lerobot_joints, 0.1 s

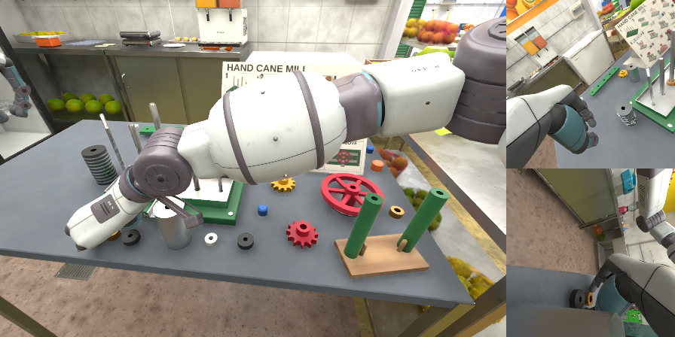R joints 140 8 -106 111 94 -22 -49, 536 344 19, 41 46 -79, -74 67 0, 22, tips 21 29 153, 22 87 155, 9 55 93. L joints -31 92 93 97 96 -76 -5, 671 602 214, 0 1 -100, -97 26 0, 12, tips 21 -41 153, 30 -74 154, 6 -74 154. Torso joints 237. Base. Head 7 36. Camera 278 11 399, 80 11 -59, 13 -99 0
{"right_j1.pos": 140.1, "right_j2.pos": 8.3, "right_j3.pos": -105.6, "right_j4.pos": 110.7, "right_j5.pos": 93.7, "right_j6.pos": -21.9, "right_j7.pos": -49.4, "right_grip.pos": 18, "right_thumb_x.pos": 21.2, "right_thumb_y.pos": 28.9, "right_thumb_z.pos": 153.0, "right_index_x.pos": 22.3, "right_index_y.pos": 87.0, "right_index_z.pos": 154.7, "right_middle_x.pos": 8.8, "right_middle_y.pos": 54.6, "right_middle_z.pos": 92.7, "left_j1.pos": -31.4, "left_j2.pos": 92.1, "left_j3.pos": 92.7, "left_j4.pos": 97.4, "left_j5.pos": 96.4, "left_j6.pos": -75.8, "left_j7.pos": -4.6, "left_grip.pos": 10, "left_thumb_x.pos": 21.2, "left_thumb_y.pos": -41.5, "left_thumb_z.pos": 153.5, "left_index_x.pos": 29.8, "left_index_y.pos": -73.6, "left_index_z.pos": 154.1, "left_middle_x.pos": 5.8, "left_middle_y.pos": -74.3, "left_middle_z.pos": 154.0, "t1.pos": 237.2, "forward.pos": 0.0, "left.pos": 0.0, "turn_left.pos": 0.0, "pan.pos": 7.5, "tilt.pos": 36.0}

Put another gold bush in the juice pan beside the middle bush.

{"right_j1.pos": 140.1, "right_j2.pos": 8.3, "right_j3.pos": -105.6, "right_j4.pos": 110.7, "right_j5.pos": 93.8, "right_j6.pos": -22.0, "right_j7.pos": -49.4, "right_grip.pos": 16, "right_thumb_x.pos": 21.2, "right_thumb_y.pos": 31.4, "right_thumb_z.pos": 153.0, "right_index_x.pos": 22.8, "right_index_y.pos": 83.5, "right_index_z.pos": 154.7, "right_middle_x.pos": 8.7, "right_middle_y.pos": 53.8, "right_middle_z.pos": 92.0, "left_j1.pos": -31.4, "left_j2.pos": 92.1, "left_j3.pos": 92.7, "left_j4.pos": 97.4, "left_j5.pos": 96.4, "left_j6.pos": -75.8, "left_j7.pos": -4.6, "left_grip.pos": 10, "left_thumb_x.pos": 21.4, "left_thumb_y.pos": -41.5, "left_thumb_z.pos": 153.5, "left_index_x.pos": 29.8, "left_index_y.pos": -74.1, "left_index_z.pos": 154.3, "left_middle_x.pos": 5.7, "left_middle_y.pos": -74.8, "left_middle_z.pos": 154.3, "t1.pos": 237.2, "forward.pos": 0.1, "left.pos": 0.1, "turn_left.pos": 0.0, "pan.pos": 7.7, "tilt.pos": 36.0}
